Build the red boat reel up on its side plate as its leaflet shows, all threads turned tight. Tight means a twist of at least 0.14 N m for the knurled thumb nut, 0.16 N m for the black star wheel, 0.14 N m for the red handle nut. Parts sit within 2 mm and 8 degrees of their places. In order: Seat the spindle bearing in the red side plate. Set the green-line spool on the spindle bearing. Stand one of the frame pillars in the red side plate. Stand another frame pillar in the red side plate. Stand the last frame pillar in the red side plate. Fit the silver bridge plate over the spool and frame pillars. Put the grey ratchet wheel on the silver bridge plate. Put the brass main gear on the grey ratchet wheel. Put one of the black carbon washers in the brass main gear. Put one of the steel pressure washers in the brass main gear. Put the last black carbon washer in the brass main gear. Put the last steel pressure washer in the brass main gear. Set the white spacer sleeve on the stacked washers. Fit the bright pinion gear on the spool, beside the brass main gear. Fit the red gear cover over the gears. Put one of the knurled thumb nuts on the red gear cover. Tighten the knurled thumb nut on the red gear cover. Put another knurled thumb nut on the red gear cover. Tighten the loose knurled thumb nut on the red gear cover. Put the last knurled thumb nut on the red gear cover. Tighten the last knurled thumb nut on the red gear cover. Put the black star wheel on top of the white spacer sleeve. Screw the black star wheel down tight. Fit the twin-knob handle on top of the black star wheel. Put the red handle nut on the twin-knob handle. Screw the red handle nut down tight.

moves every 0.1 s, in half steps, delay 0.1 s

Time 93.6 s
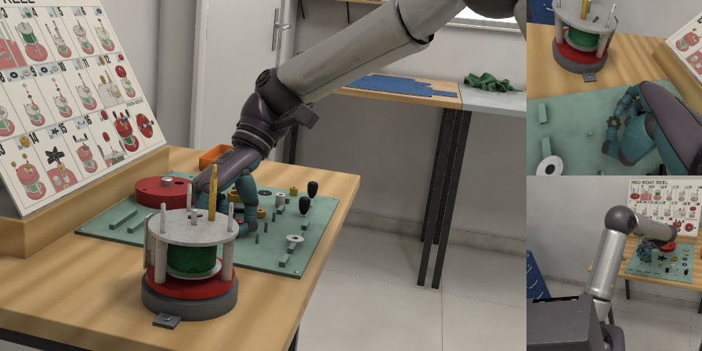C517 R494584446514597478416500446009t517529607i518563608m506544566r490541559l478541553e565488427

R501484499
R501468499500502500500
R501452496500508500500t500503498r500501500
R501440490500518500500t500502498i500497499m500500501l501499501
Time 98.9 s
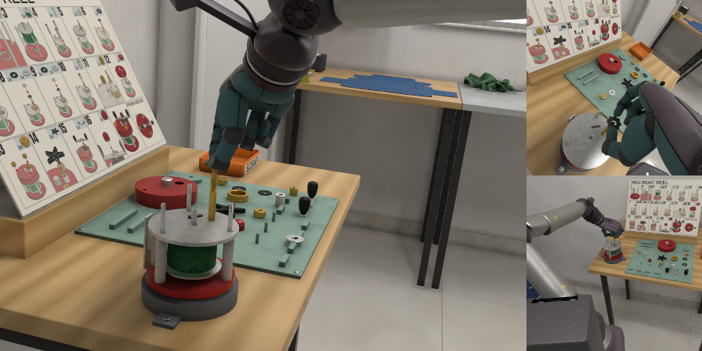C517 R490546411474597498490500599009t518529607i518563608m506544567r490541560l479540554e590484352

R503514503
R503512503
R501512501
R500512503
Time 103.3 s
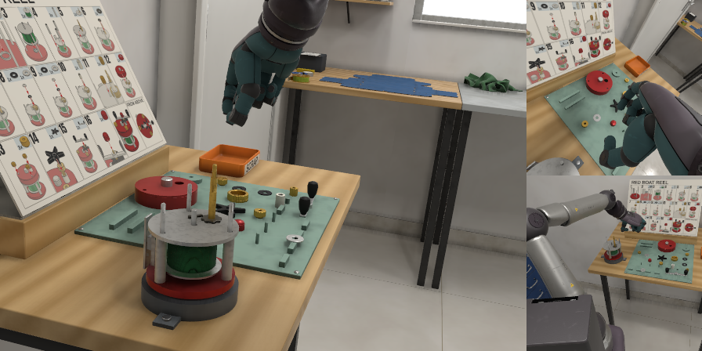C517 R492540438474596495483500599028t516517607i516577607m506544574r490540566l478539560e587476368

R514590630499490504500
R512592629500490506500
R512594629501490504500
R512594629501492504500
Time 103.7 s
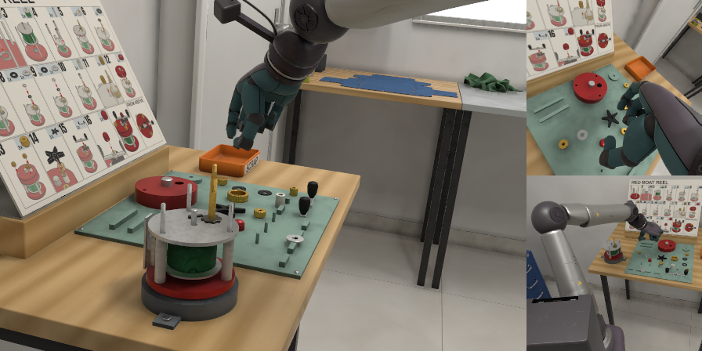C517 R493553458473596493477501597028t516517607i516577607m506544574r490540566l478539560e579475380

R512594626500492503500
R512588615500492503500
R511578602500492503500
R508562579
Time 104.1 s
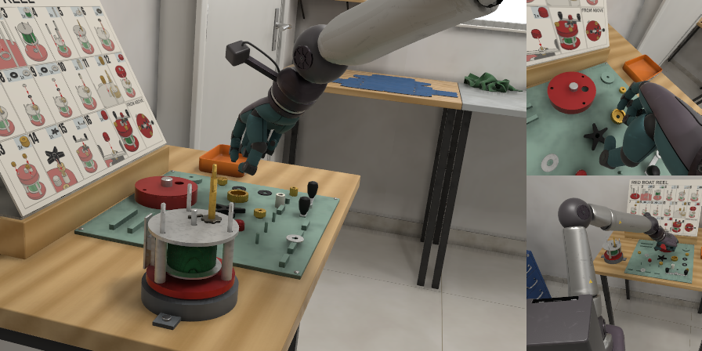C517 R495567478472596491473501596028t516517607i516577607m506544574r490540566l478539560e571478397

R507548558500496503500
R506530534
R503514517
hold
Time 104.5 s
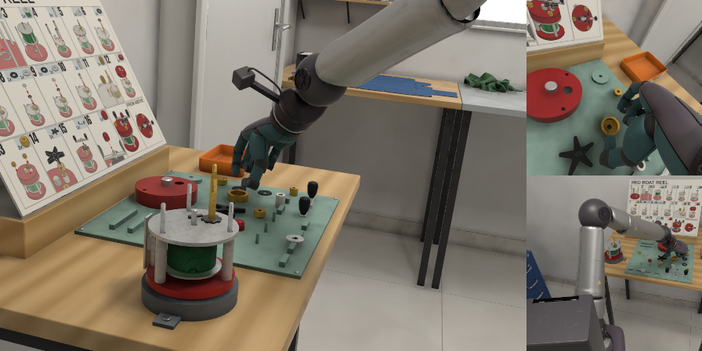C517 R496576488471595491470500595028t516517607i516577607m506544574r490540566l478539560e569480409

hold
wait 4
R503500497
hold
hold
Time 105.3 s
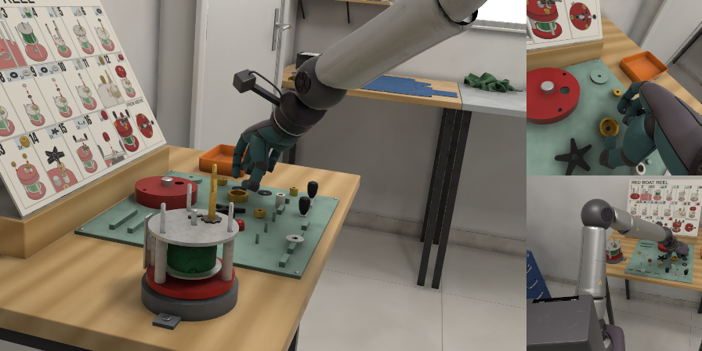C517 R496577489471595491470500595028t516517607i516577607m506544574r490540566l478539560e569480411

R501498499
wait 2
R500514500
R500528497
R500538497
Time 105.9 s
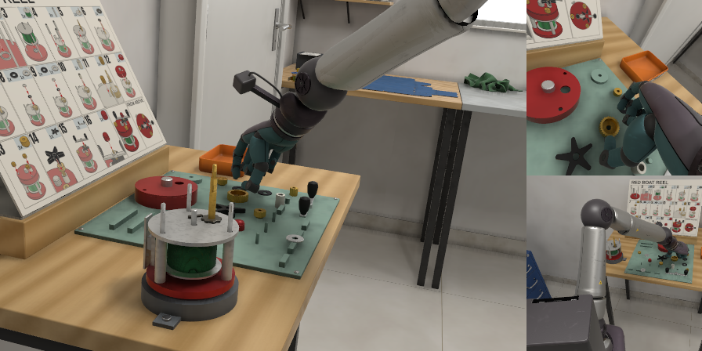C517 R496578489471595491470500595028t516517607i516577607m506544574r490540566l478539560e569480410

R500534497
hold
R501512499
hold
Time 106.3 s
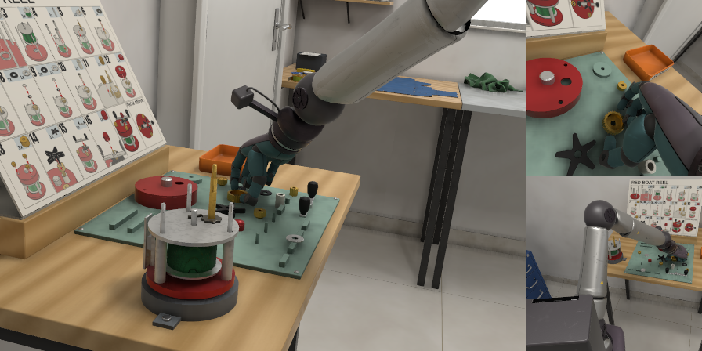C517 R496583488471595491470500595028t516517607i516577607m506544574r490540566l478539560e567482412

Rt501505500i501495500
hold
hold
Rt500503500i500495501
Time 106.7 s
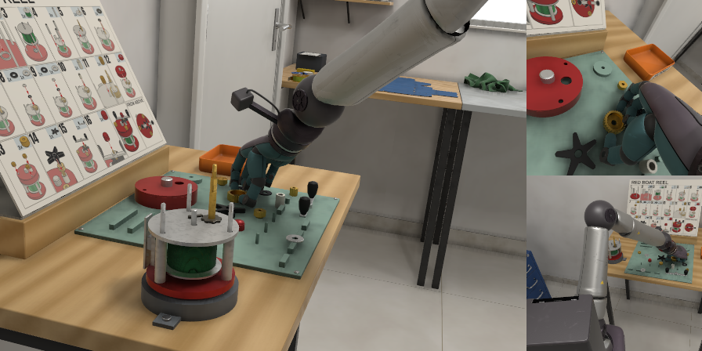C517 R496583488471595491470500595022t517521607i517572607m506544574r490540566l478539560e567482412

hold
Ri500495500
Rt499497500i500499499
Rt500500499i501497498m500500499r500501498l501500499
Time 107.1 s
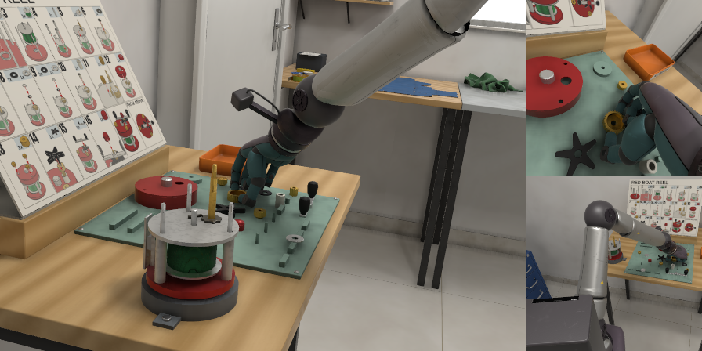C517 R496583488471595491470500595019t517522607i517569608m506544574r490540566l478539560e567482412

Rt500503499i500497498m500500497r500500497l501501497
hold
Rt501505499i501496499m500500497r500500497l501500497
Ri501495499m500500497r500500497l500500498
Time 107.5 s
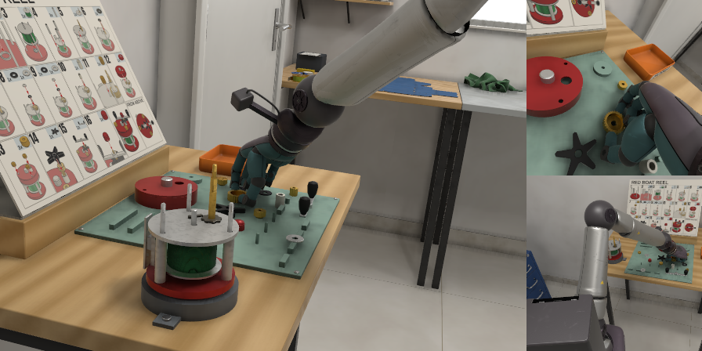C517 R496583488471595491470500595018t516523606i517568607m506544571r490540563l479540557e567482412

Rm500500497l500500498
Rm500500497r500500497l500500498
Rm500500497l500501498
hold
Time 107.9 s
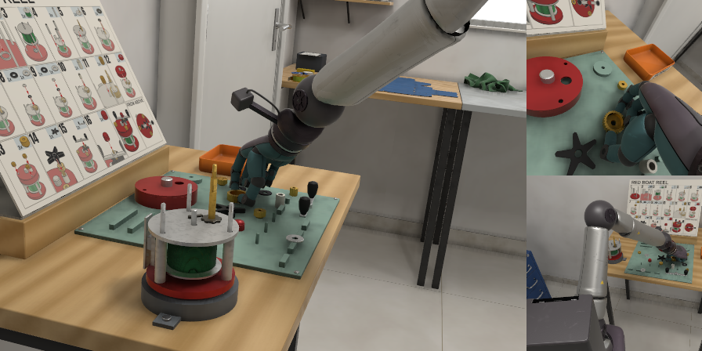C517 R496583488471595491470500595018t517523607i517568608m506544567r490540560l479540554e567482412

Rm500500497r500501498l500501498
R501496499
R501482499
R500462492m500501498r500501499l500501498
R500442475
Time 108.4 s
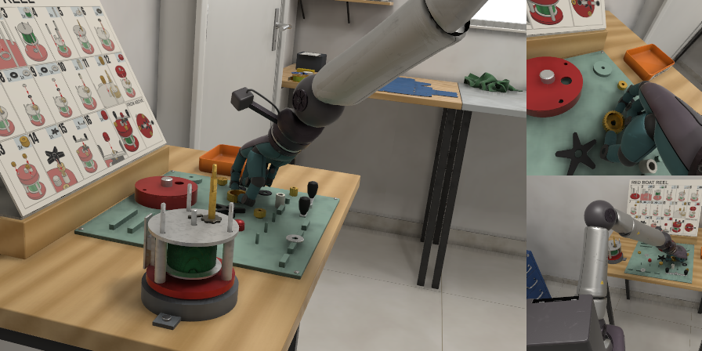C517 R496583488471595491470500595018t517524607i517568608m506544564r490541558l478541552e567482412

R499426450499502501500
R498418424500504500500r499501499
R496418400500506500500
R495420384500508500500
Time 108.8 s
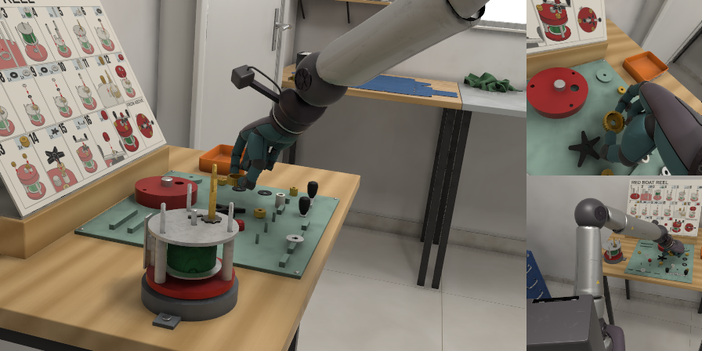C517 R495573483470595491470500596018t517524607i517568608m506545563r490542557l478542551e570479404

R495424376500508500500
R493430371500508500500e542494377
R493434368500508500500
R494438366500508500500
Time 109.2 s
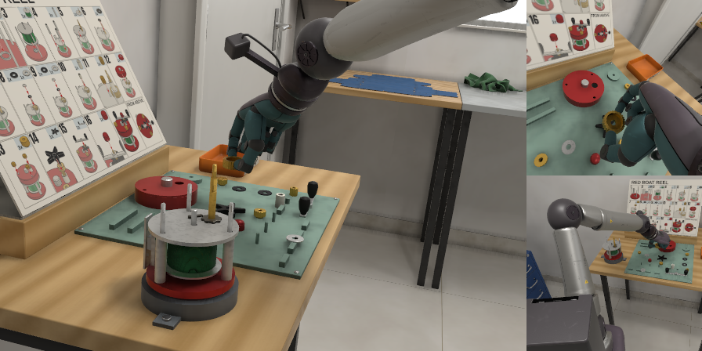C517 R494561464470595492474500597018t517524607i517568608m506545563r490542556l478542550e576476386

R494440363500508500500
R494442363500508500500
R494444363500508500500
R492448364500508500500
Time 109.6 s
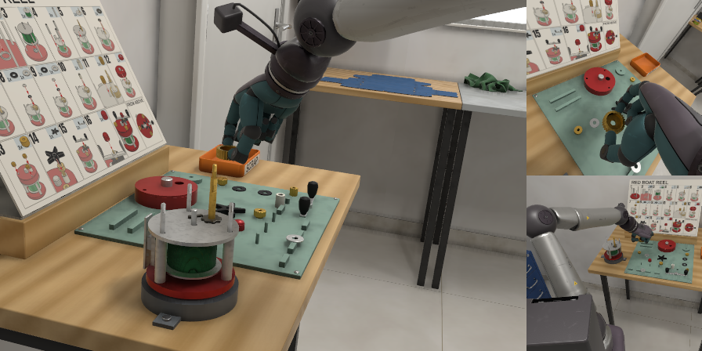C517 R492552444470595493478500598018t517524607i517568608m506545563r490542556l478542550e584477369

R494452366500508500500
R493462374499508499500
R495472390
R496488417499504499500
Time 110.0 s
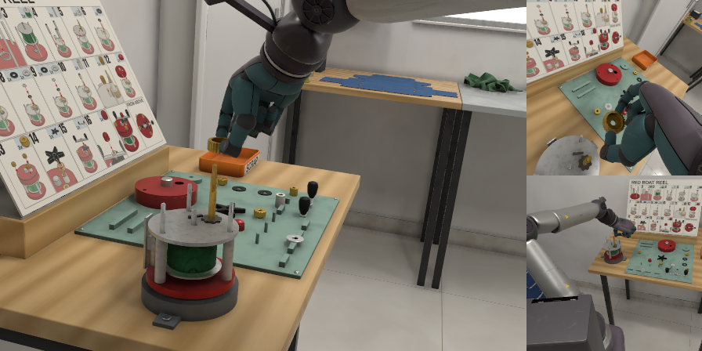C517 R491545423469595495483500599018t517524607i517568608m506545563r490542556l478542550e591479357

R499500442
R500504469500502500500
R500504486
hold
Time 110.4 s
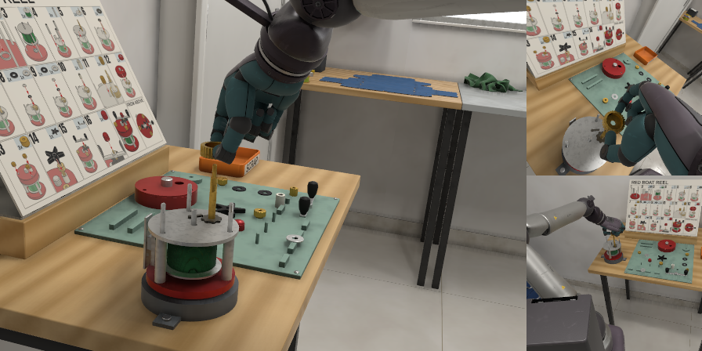C517 R490544412469595495485500599018t517524607i517568608m506545563r490542556l478542550e593482352

R501500499
hold
hold
hold
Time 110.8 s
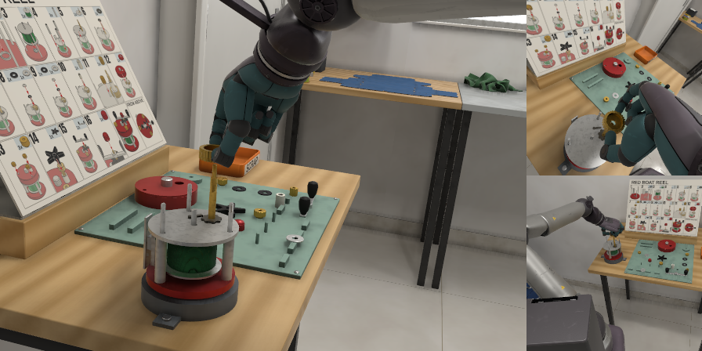C517 R490544411469595496485500599018t517524607i517568608m506545563r490542556l478542550e593482351

hold
R501498504
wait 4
R501502504
R503508506
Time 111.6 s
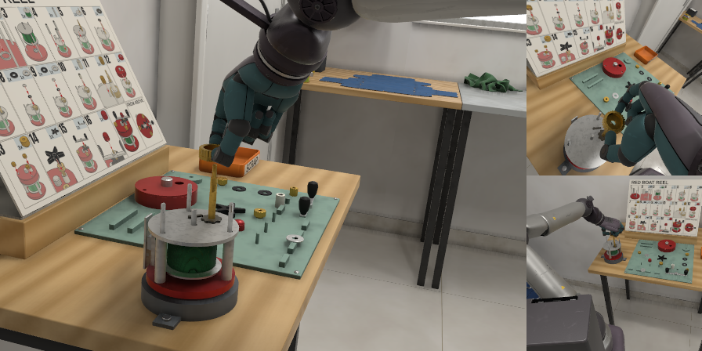C517 R490544411469595496485500599018t517524607i517568608m506545563r490542556l478542550e593482351

R503512506
R503512506
R503512503
R503512503
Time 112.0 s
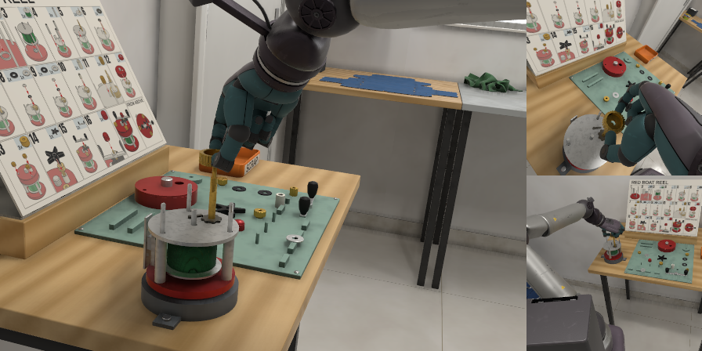C517 R490546412469595496485500599018t517524607i517568608m506545563r490542556l478542550e593483351

R503514503
R503514503
R501514501
R501512501
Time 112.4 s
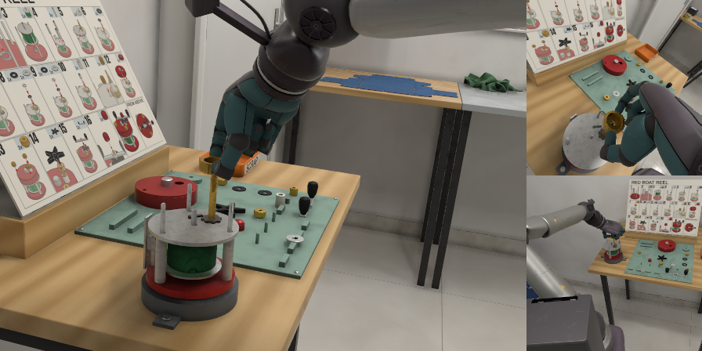C517 R490548412469595496485500599018t517524607i517568608m506545563r490542556l478542550e592483351

R501512501
R501512501
R501510501
hold
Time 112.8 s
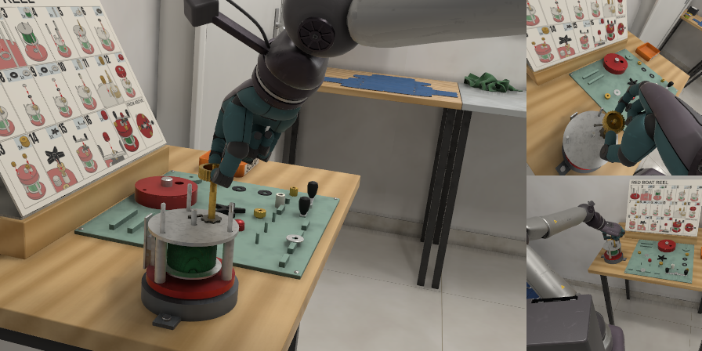C517 R490550411469595496485500599018t517524607i517568608m506545563r490542556l478542550e592484350

hold
hold
hold
R503510503
R503522503
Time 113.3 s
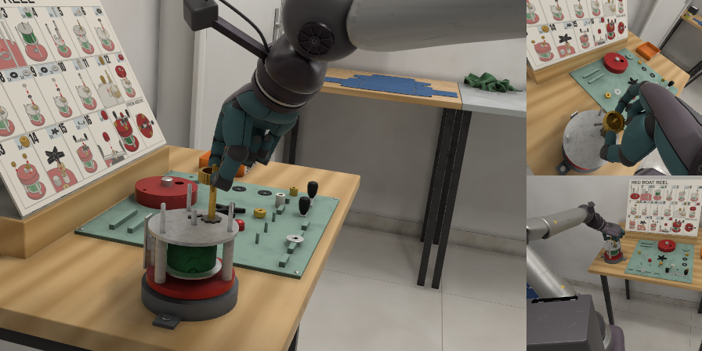C517 R490551411469595496485500599018t517524607i517568608m506545563r490542556l478542550e591484350

R503532503
R501536504
R500538503
R501538501
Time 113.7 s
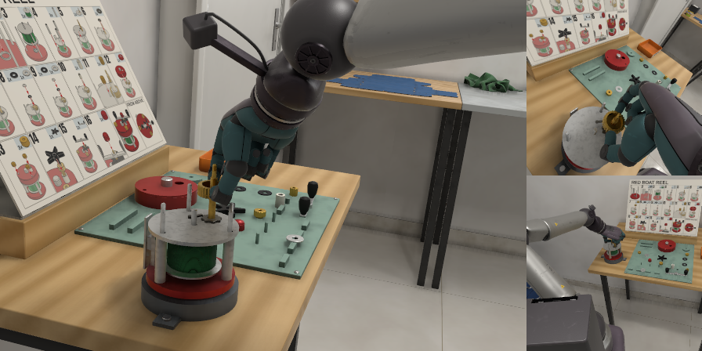C517 R490555412469595496485500599018t517524607i517568608m506545563r490542556l478542550e590485349

R501534501
R503528503i500496499r500501500
R501518501t500501500i500498500
Rt500499500i500501500r500499500
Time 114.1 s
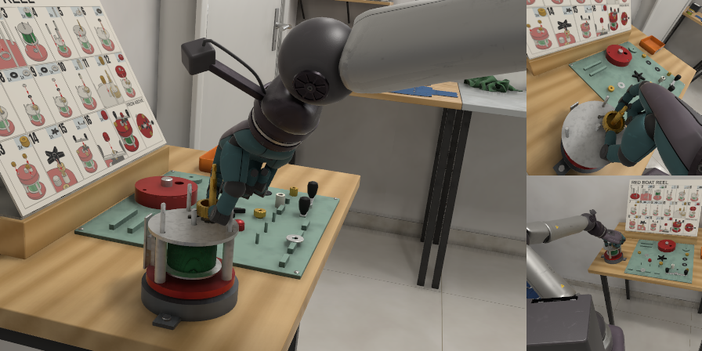C517 R490561412469595496485500599018t517524607i517569608m506545563r490542556l478542550e589487348

Rt500496500i500503499r500499500
Rt499494501i500505500
Rt498495500i499506500m500499505r500500503l500498504
R503500503t499498499i499504500m500499506r500499504l500499503
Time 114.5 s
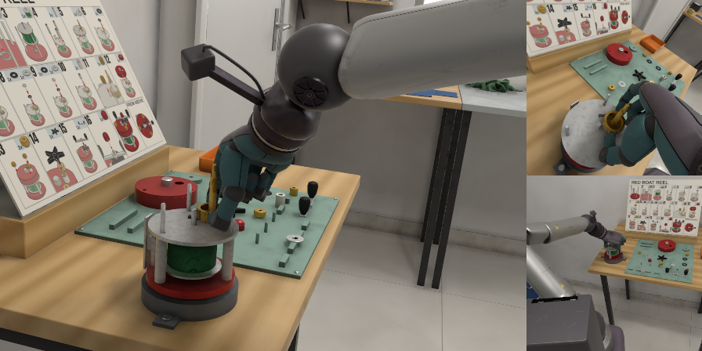C517 R490562412469595496485500599025t517519607i517573608m506545563r490542556l478542551e588487348

Rm500500506r500499508l501498506
Rm500500506l501499502
Rt500501500m500500505l501498503
Rm500499504r500500502l501499503
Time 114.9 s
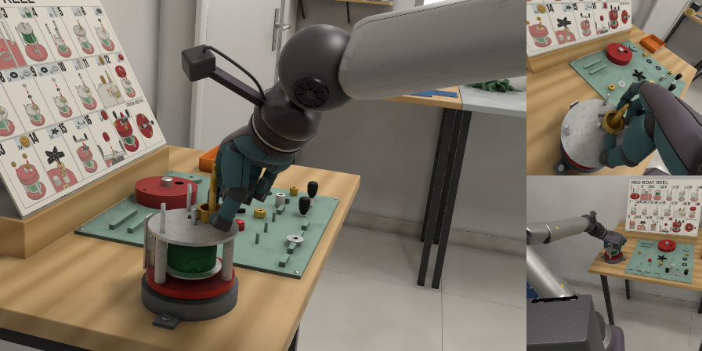C517 R490562412469595496485500599027t516518606i516575608m506544571r490540564l479539556e588487348

Ri500499500
Rm500500501r500500501
hold
Rl500501501
R501494501t500502500
R501474501i500497499r500500499l500501500
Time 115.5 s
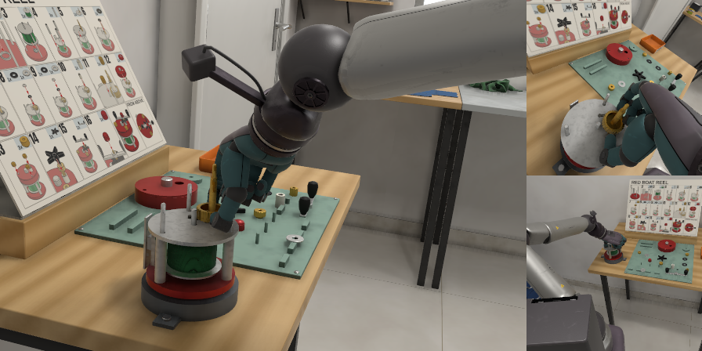C517 R490562412469595496485500599025t516519606i516575608m506544574r490540566l479539559e588487348

R501446504t500503500i500497500r500500501l500500501
R501412510t500501500i500498500r500500499l500500499
R503386520t501501500r500500501l500500501
R504374541i500498500r500500499l500500499
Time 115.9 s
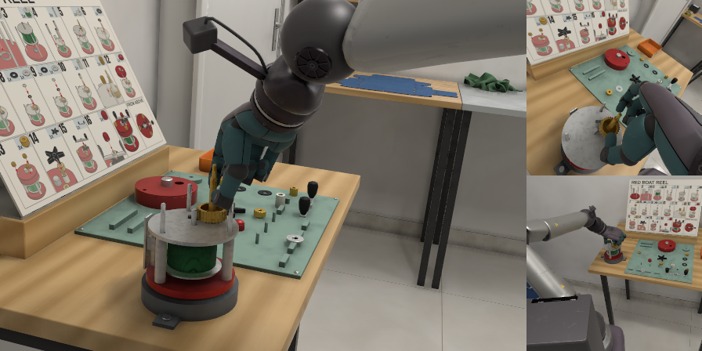C517 R490553412469595496485500599022t516521606i517572607m506544574r490540566l479539559e590485349

R505376565i500500501r500500501l500500501
R508402599500502500500i500501500
R509436626i500501500
R511476644
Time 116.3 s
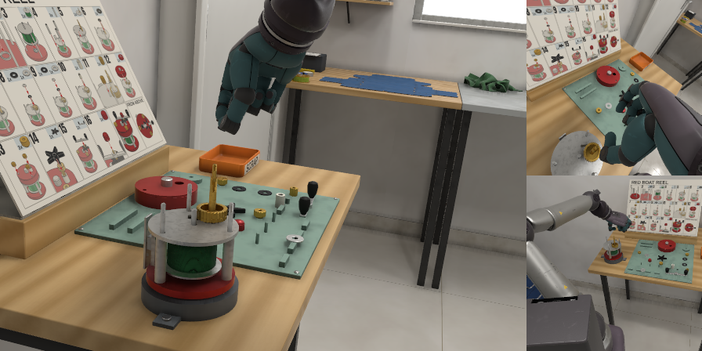C517 R491536422469595496485500599021t517522606i517572608m506544574r490540566l478539560e593479356

R511510650500502500500
R511536650
R511552647499504501500
R509564643
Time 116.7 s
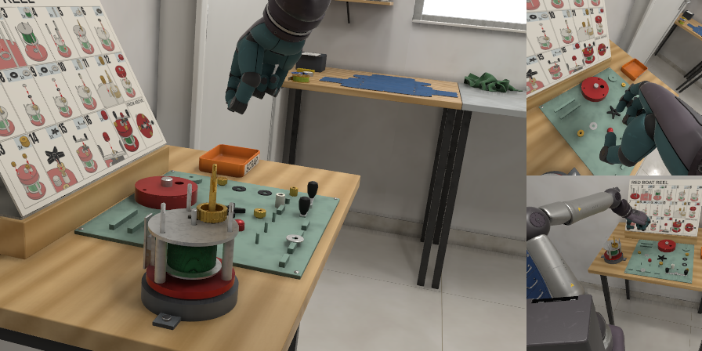C517 R492537445470595496486500599021t517522606i517572608m506544574r490540567l478539560e587476367

R511572641
R511578639501502501500
R511580636501504501500
R509582634
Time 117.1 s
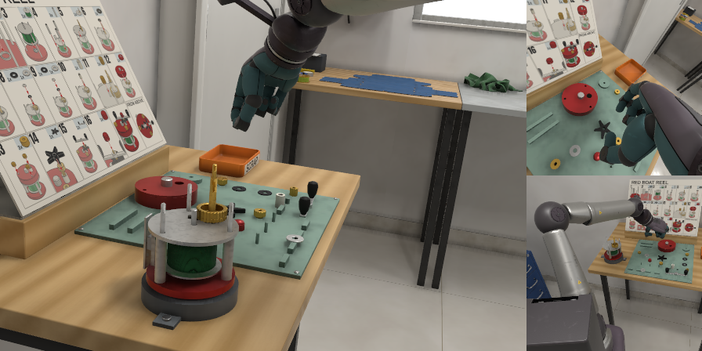C517 R493548466470595496487501599021t517522606i517572608m506544574r490540567l478539560e577477379

R511584633
R511590630
R509590626
R508590613501502501500
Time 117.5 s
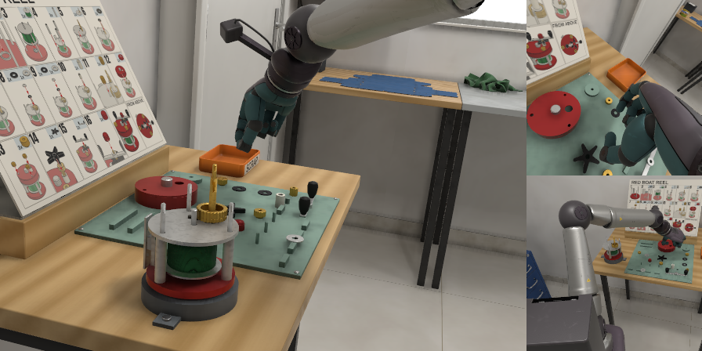C517 R495561486470595496489500599021t517522606i517572608m506544574r490540567l478539560e567481393

R508584596
R505572568
R504556544
R504536521500502500500
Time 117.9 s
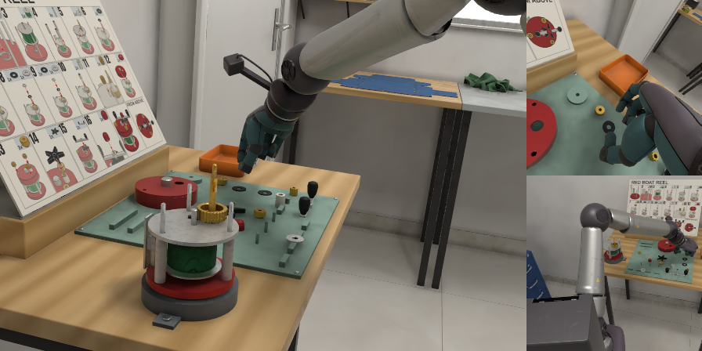C517 R495574501469595497489500599021t517522606i517572608m506544574r490540567l478539560e561487407

R503520508
hold
hold
hold
